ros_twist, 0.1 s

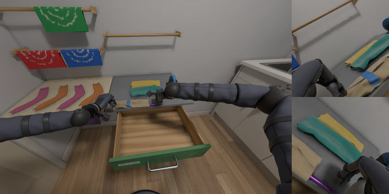R 613 -85 828, 12 2 -99, 98 15 12, 21, tips 15 28 125, 23 64 126, 6 65 126, -10 40 66, -21 39 60. L 576 190 849, 55 -23 -81, -79 18 -59, 0, tips 21 -44 80, 17 -46 124, 7 -43 75, -10 -40 66, -22 -39 60. Base. Head 0 39. Camera 136 0 1258, 78 0 -63, 0 -100 0

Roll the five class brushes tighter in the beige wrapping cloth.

right_twist: {linear: {x: 0.001, y: -0.008, z: -0.011}, angular: {x: 0.00, y: 0.00, z: 0.00}}
right_gripper: {position: 0.021}
right_thumb: {thumb_x: 0.000, thumb_y: 0.000, thumb_z: 0.000}
right_index: {index_x: 0.000, index_y: 0.000, index_z: 0.000}
right_middle: {middle_x: 0.000, middle_y: 0.000, middle_z: 0.000}
right_ring: {ring_x: 0.000, ring_y: 0.000, ring_z: 0.000}
right_little: {little_x: 0.000, little_y: 0.000, little_z: 0.000}
left_twist: {linear: {x: 0.000, y: 0.000, z: 0.000}, angular: {x: 0.00, y: 0.00, z: 0.00}}
left_gripper: {position: 0.000}
left_thumb: {thumb_x: 0.000, thumb_y: 0.000, thumb_z: 0.000}
left_index: {index_x: 0.000, index_y: 0.000, index_z: 0.000}
left_middle: {middle_x: 0.000, middle_y: 0.000, middle_z: 0.000}
left_ring: {ring_x: 0.000, ring_y: 0.000, ring_z: 0.000}
left_little: {little_x: 0.000, little_y: 0.000, little_z: 0.000}
cmd_vel: {linear: {x: 0.000, y: 0.000}, angular: {z: 0.00}}
head: {pan: 0.00, tilt: 0.00}
